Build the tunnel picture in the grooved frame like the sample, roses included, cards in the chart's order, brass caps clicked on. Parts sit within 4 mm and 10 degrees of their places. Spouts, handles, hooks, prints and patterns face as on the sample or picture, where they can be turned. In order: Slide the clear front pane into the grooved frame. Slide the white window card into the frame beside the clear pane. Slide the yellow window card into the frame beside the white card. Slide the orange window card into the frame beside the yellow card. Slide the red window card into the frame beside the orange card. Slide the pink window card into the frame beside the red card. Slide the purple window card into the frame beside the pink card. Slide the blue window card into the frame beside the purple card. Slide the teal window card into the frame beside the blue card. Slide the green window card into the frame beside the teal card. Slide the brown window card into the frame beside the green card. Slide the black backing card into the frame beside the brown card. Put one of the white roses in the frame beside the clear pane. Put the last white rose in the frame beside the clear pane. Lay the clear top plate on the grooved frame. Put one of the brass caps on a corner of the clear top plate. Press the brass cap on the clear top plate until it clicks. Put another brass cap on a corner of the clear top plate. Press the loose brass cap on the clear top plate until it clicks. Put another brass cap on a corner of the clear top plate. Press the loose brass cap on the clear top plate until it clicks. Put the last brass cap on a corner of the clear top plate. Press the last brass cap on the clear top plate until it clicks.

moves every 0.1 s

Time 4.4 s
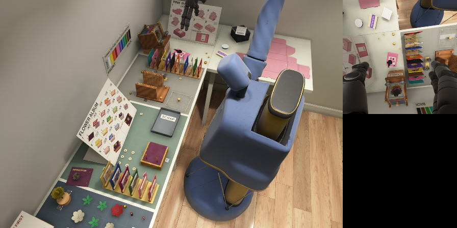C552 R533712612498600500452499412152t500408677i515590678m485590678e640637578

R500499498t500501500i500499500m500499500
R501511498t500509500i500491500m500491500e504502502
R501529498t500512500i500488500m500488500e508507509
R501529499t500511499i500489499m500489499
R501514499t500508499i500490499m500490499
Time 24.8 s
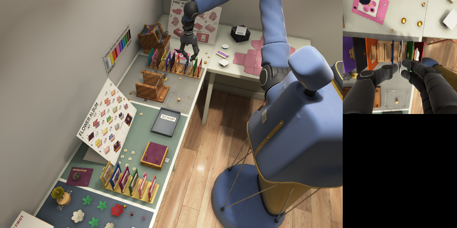C552 R533763583509600497595491470007t500484677i515514678m485514678e628635595

R508503507
hold
hold
R501499499
hold
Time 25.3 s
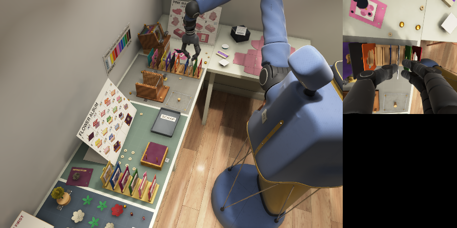C552 R535764585509600497595490470007t500484677i515514678m485514678e629635595

hold
hold
R501504499
R501511499
R501515499
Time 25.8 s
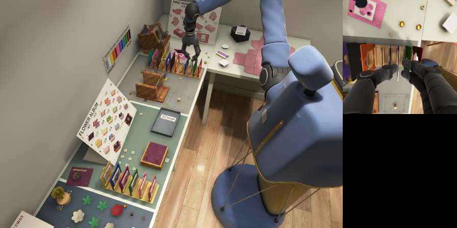C552 R535767585509600497595490470007t500484677i515514678m485514678e628637596

R501513499
R501508499500500501500
R501503499
R501500498
hold
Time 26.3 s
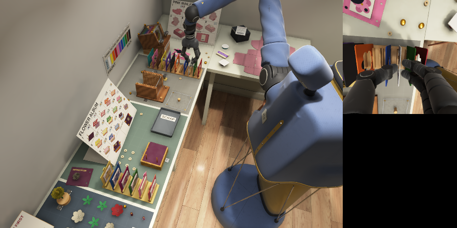C552 R535771585509600497595491470007t500484677i515514678m485514678e628640598

hold
Rt500504500i500496500m500496500
Rt500505500i500495500m500495500
Rt500505500
Rt500505500i500495500m500495500
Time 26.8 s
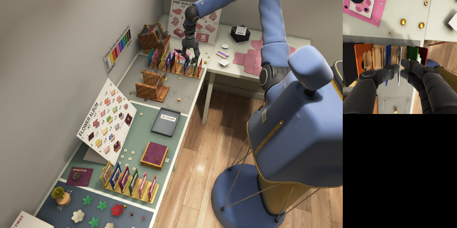C552 R535771585509600497595491470000t500488677i515511678m485511678e628640598

Rt500505497i500496498m500496498
Rt500511494i500491496m500492496
Rt500516491i500488494m500488494
hold
Rt500516493i500488495m500488495
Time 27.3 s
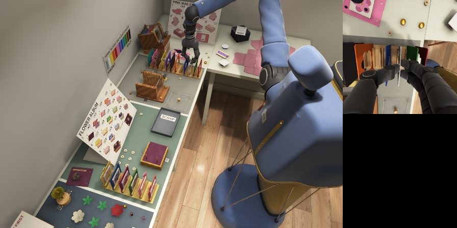C552 R535771585509600497595491470000t500490676i515509678m485509677e628640598

hold
hold
R500486499
R499471498
R497459490
R495453481499500500500
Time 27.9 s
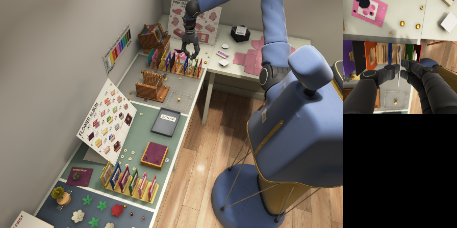C552 R534759582508600497595491470000t500490676i515509678m485509678e630634594

R493450476
R489451474498500501500
R479460471
R467472470498501500500
R456487471497500500500
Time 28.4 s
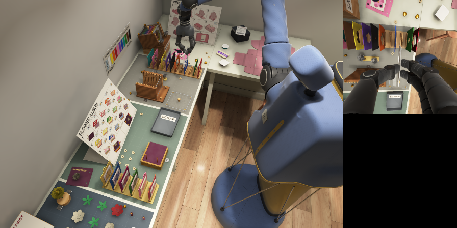C552 R522738568508600495595491469000t500490676i515509678m485509678e624623586

R451496474
R450500475498500501500
R450500474498501502500
R452501472498501502500
R454501469
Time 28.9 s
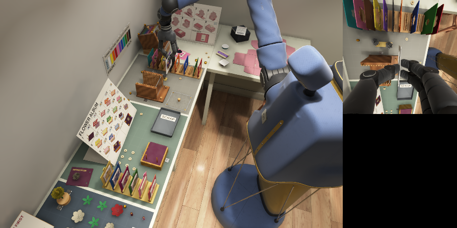C552 R495739553507599492595490470000t500490676i515509678m485509678e598621578

R458501466498500502500
R465502465
R474502467
R482503471e477508495
R490504479e484514504
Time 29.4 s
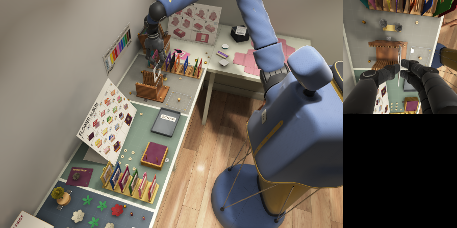C552 R480741536507599490595491470000t500490676i515509678m485509678e580620570

R496505488e490516509
R499503495e494511507
hold
hold
R501499498
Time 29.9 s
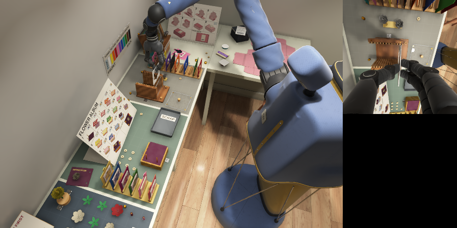C552 R479742535506599490595491470000t500490676i515509678m485509678e578624572

R501499499
hold
hold
hold
hold
R503500499501500502500
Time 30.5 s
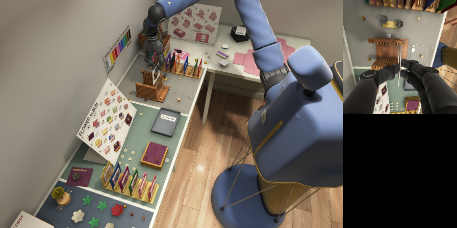C552 R479742535506599490595491470000t500490676i515509678m485509678e578624572

R504502500501500504500
R503504500
R502504500
R501504500
R502504501
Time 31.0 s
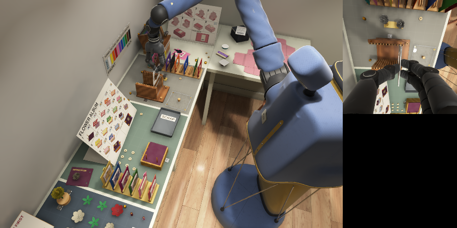C552 R479745535502600491595495469000t500490676i515509678m485509678e580626575

R502503501501500500500
R502503499502500500500
R501503498
hold
hold
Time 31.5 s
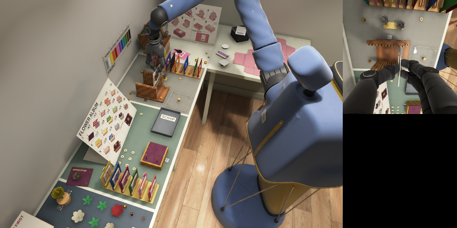C552 R479747536503600492595495469000t500490676i515509678m485509677e579626574

hold
R500505496503500499500t500515493i500487494
R499514493506500498500
R499528493
R500538496502500499500
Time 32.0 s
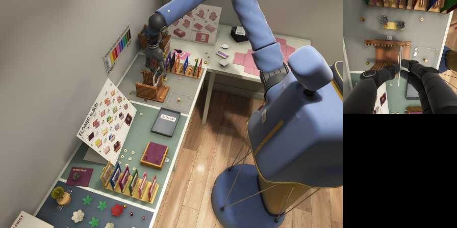C552 R479754534504600498595495469000t500490676i515509678m485509678e573626571

R502534499501500500500
R502521499
R502509499
R502503499
hold
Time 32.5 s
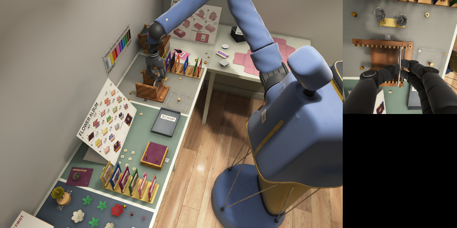C552 R479765534505600498595495469000t500490676i515509678m485509678e568631572

hold
hold
Rt500508496i500493497m500494497
Rt500499500i500499500m500499500
Rt500498500i500501500m500501500
Rt500498500i500503500m500503500
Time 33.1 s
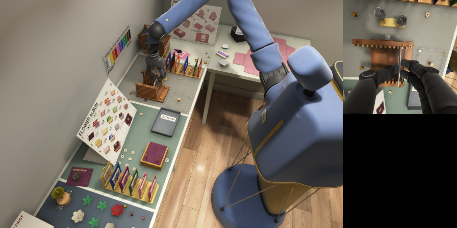C552 R479765534505600498595495469000t500488676i515510678m485510678e568631572

Rt500498500i500504500m500504500
hold
Rt500498500
Rt500498500
R501493502i500501500
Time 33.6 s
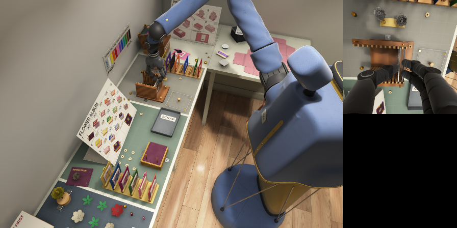C552 R479765534505600498595495469006t500485676i515514678m485514678e568631572

R502483507
R504481519500500499500
R506487535e514504512
R507496546
R509501551500500499500
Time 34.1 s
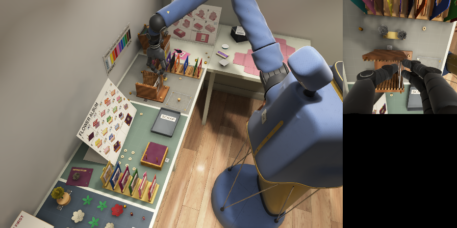C552 R481760548505600498595494469007t500484676i515514678m485514678e576631576

R508501551500500499500
R508500551
R508500550501500499500
R509500551
R508500550501500499500
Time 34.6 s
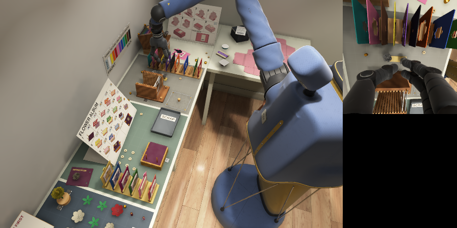C552 R485761576507600497595492469007t500484676i515514678m485514678e583633582

R508501549501500499500
R507501544501500499500
R506501536
R505502526
R504503516
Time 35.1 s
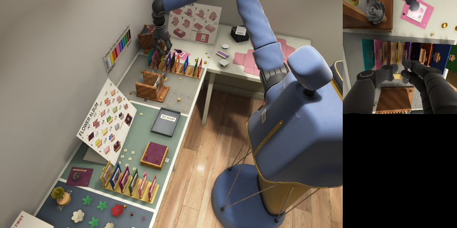C552 R488763598509600497595491469007t500484676i515514678m485514678e585636585

R502502508
hold
R501499499
hold
R501499499
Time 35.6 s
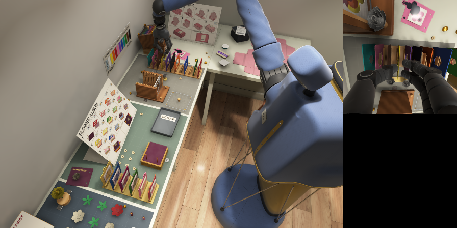C552 R489764600509600497595491469007t500484676i515514678m485514678e585636585

hold
hold
hold
R501503499
R500509498
R500512499
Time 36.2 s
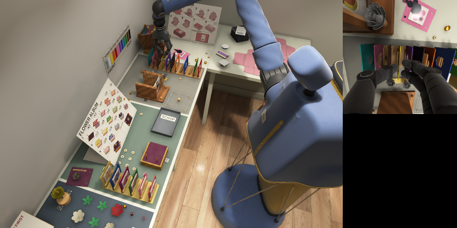C552 R488767600509600497595491469007t500484676i515514678m485514678e584637586

R501512499
R502508499
R502504499
R501500499500500500500
hold
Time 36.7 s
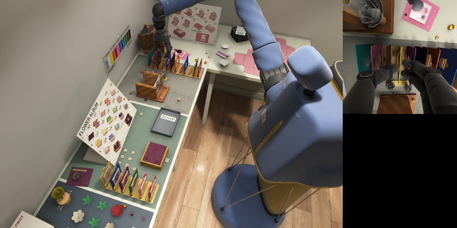C552 R488771600509600497595491469007t500484676i515514678m485514678e583639587

hold
Rt500504500i500496500m500496500
Rt500505500i500495500m500495500
Rt500505500i500495500
Rt500505500i500495500m500495500
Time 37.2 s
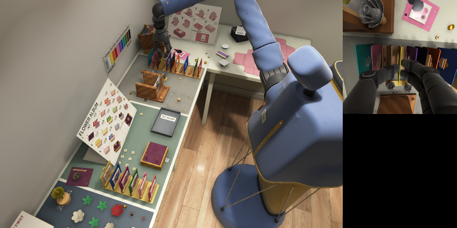C552 R488771600509600497595491469000t500488677i515511678m485510678e583639587

Rt500505497i500496498m500496498
Rt500511494i500491496m500491496
Rt500516491i500488493m500487493
Rm500488494
Rt500516493i500488495m500488495
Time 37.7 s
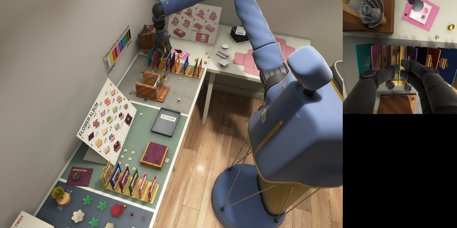C552 R488771600509600497595491469000t500490676i515509677m485509677e583639587

hold
hold
R501485499e499500500
R500471497
R497460489499500501500
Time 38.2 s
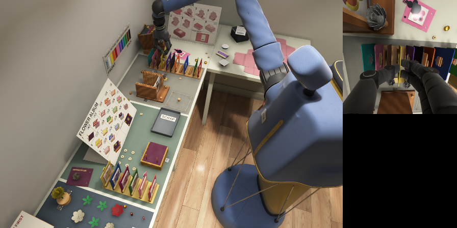C552 R488764600508600497595491469000t500490676i515509678m485509678e584637586

R495454481
R494450476499500501500
R493451472499500501500
R494459464498500501500
R494470455498500501500
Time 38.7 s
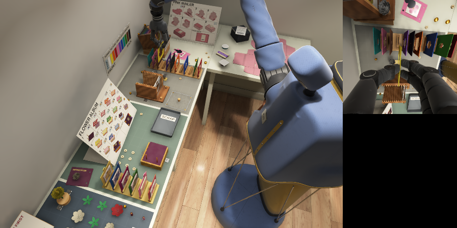C552 R484740584506600495595493469000t500490676i515509678m485509678e588626579

R495484449498500501500
R496495445498500501500
R495501443498500502500
R494502443497500502500
R493501445
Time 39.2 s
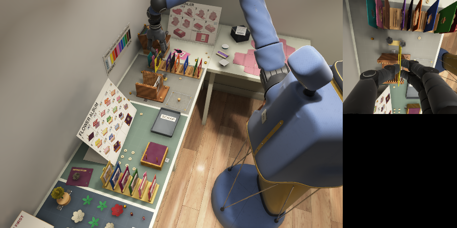C552 R481739555503600492595494470000t500490676i515509678m485509678e586623576

R492502448e483505496
R492503456
R493504465
R495504477
R498504486
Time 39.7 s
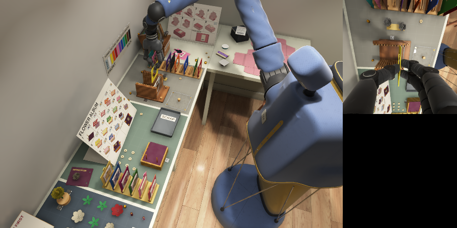C552 R476741536503600492595494470000t500490676i515509678m485509678e578623572

R500503494
hold
hold
hold
R501499499
hold
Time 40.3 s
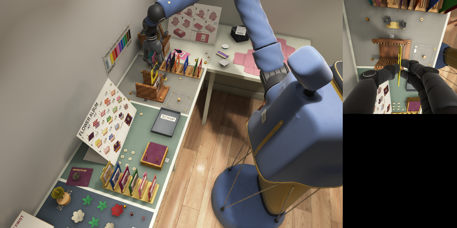C552 R476742535503600491595494470000t500490676i515509678m485509678e578624572

hold
Rm500487494
hold
R502500500500501501500
R502502500
R502504500500500501500
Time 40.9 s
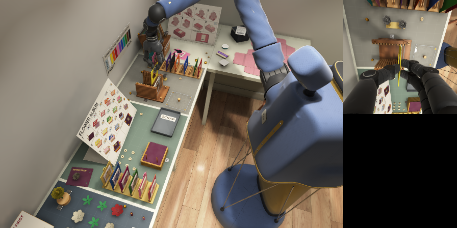C552 R477743536502600491595495469000t500490676i515509678m485509678e578625573

R501504499
R501504500
R502503501
R502503501501500500500
R502504500502500500500
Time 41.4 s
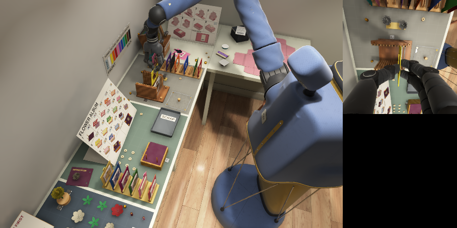C552 R477746537502600492595495469000t500490676i515509678m485509678e578626574

R501503499
hold
R501499499
hold
hold
R500505496503500499500
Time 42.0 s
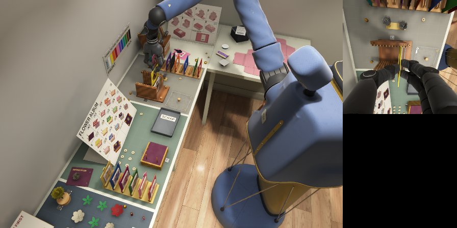C552 R477747537502600492595496469000t500490676i515510678m485509677e577626573

R499515493505500498500
R499529493505500498500
R500538495
R501533498501500500500
R502521500
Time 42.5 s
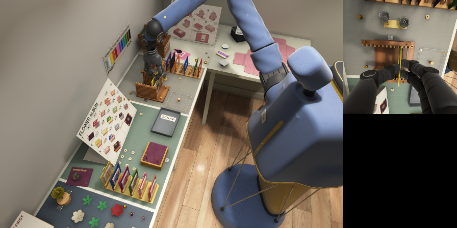C552 R476762535505600499595495469000t500490676i515509678m485509677e567629570

R502509499
R502502499
hold
hold
hold
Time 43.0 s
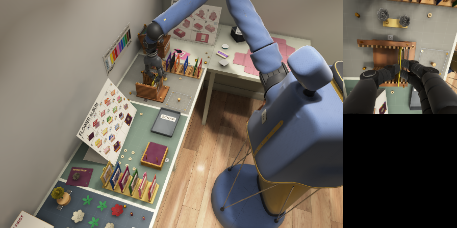C552 R476765535505600499595495469000t500490676i515509678m485509677e567631571

Rt500508496i500493497m500493497
Rt500499500i500499500m500499500
Rt500499500i500502500m500501500
Rt500498500i500503500m500503500
Rt500498500i500504500m500504500
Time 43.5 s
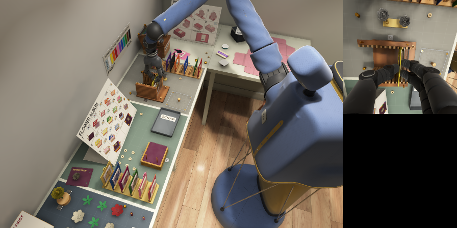C552 R476765535505600499595495469001t500488676i515511678m485511678e567631571

hold
Rt500498500
Rt500498500
R502493501
R505483506
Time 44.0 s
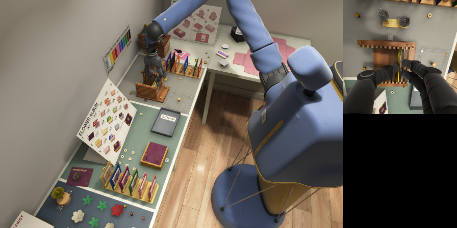C552 R476765535505600499595495469006t500485676i515514678m485514678e567630571

R512481517t500499500m500501500
R521488531500500499500e523504518
R526496541
R528500545500500498500
R528501544
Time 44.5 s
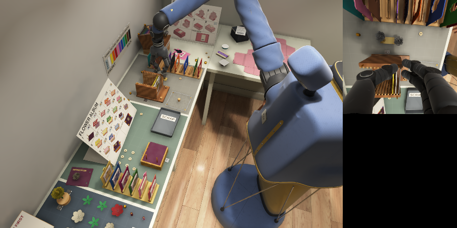C552 R487760552506600498595494469008t500484676i515514678m485515678e582631580

R528501543500500499500
R529501544500500499500
R529501545
R528501544501500498500
R527500542
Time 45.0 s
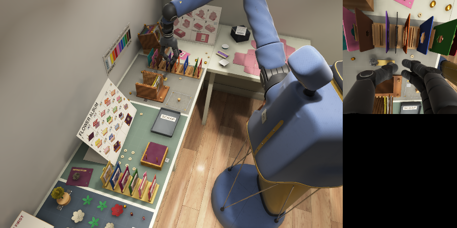C552 R502762576507600496595492469008t500484676i515514678m485515678e599636590

R524500538501500498500
R521501532
R516502524
R510503515
R506502507
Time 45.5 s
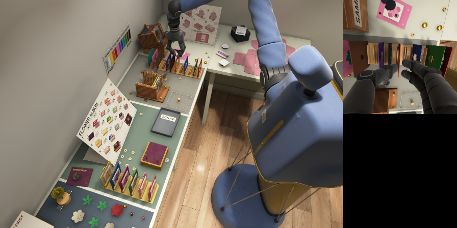C552 R511764592509600497595490469008t500484676i515514678m485515678e607638594

R502500502
R501499499
hold
hold
hold
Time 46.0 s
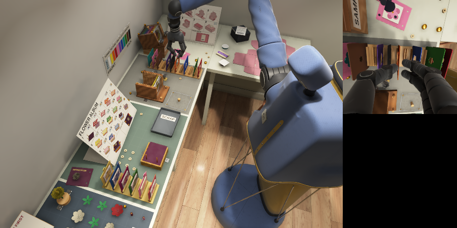C552 R512764593509600497595490469008t500484676i515514678m485515678e608638594

R501504499
R501510498500500501500
R501513498
R502513499
R502509499
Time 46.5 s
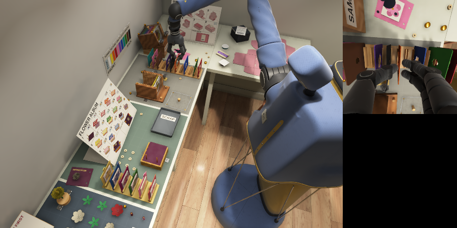C552 R512771592509600497595491469008t500484676i515514678m485515678e607641596

R501504499
hold
hold
Rt500504500i500495500m500496500
Rt500505500m500495500
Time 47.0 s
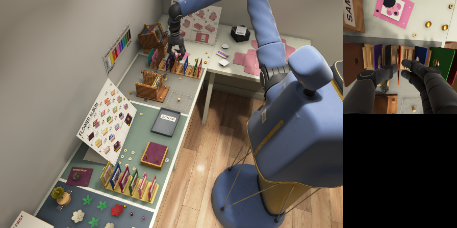C552 R512771592508600497595491469004t500486676i515512678m485513678e607642596

Ri500494500m500495500
Rt500505500i500495500m500495500
Rt500503499i500497499m500498499
Rt500509495i500493496m500493496
Rt500515491i500488493m500489494
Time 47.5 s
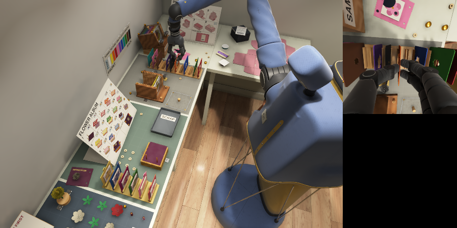C552 R512771592508600497595491469000t500489676i515509678m485509677e607642596

Rt500516492i500487494m500488495
hold
hold
R501487499
R500475498
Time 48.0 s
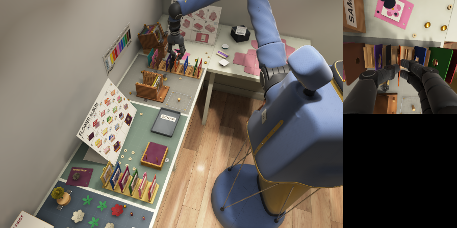C552 R512768593508600497595491469000t500490676i515508678m485509677e607641596

R498464491
R496458484499500501500
R494454480
R494455477499500501500e500477484
R489458473498500501500e495477482
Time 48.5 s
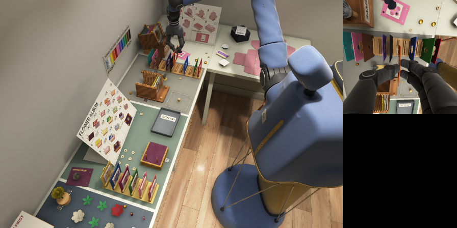C552 R508746583506600496595493469000t500490676i515508678m485509677e610630589

R483464469498500501500
R475478466498500501500
R468490464498500501500
R465498463498500501500
R464499462498500502500
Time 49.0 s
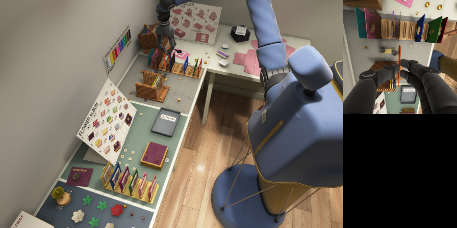C552 R492738565505600493595493470000t500490676i515508678m485509677e598623580

R467500461
R469500460498500502500
R472501460
R476502461
R482502465
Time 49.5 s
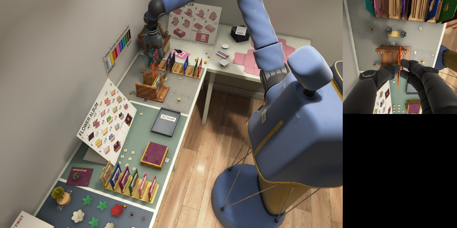C552 R477740544504600492595494470000t500490676i515508678m485509677e581622572

R488502471
R494503481
R498504489
R500503495
hold
